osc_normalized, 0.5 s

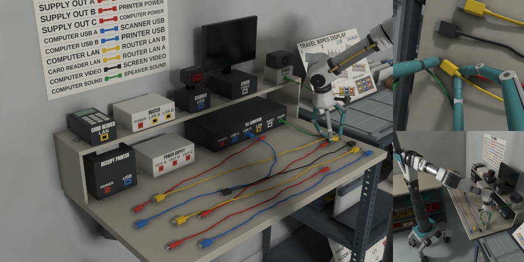R 249 -754 865, -20 -19 -96, 67 69 -27, 27, tips 0 -42 198, 8 4 199, -8 4 200. Base. Camera 107 860 1621, 35 -84 -42, -93 -38 -1

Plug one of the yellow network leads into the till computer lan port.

[0.007, 0.004, 0.031, -0.385, 0.376, 0.000, 0.71, 0.000, 0.009, 0.005, 0.000, 0.000, 0.000, 0.000, 0.000, 0.000, 0.000, 0.000, 0.000]
